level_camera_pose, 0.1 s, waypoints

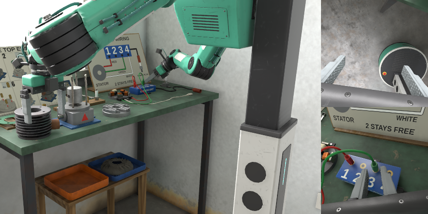R -57 406 1956, -74 63 21, 27 0 96, 24. L -327 324 1026, 0 100 0, 56 0 83, 110. Base. Camera 473, 1 27 96, 100 -3 0
R486602739426563521527500596024 L418581506500600500556500583110 B500500500

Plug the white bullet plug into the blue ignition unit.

R489599738430568519524497597024 B500501500
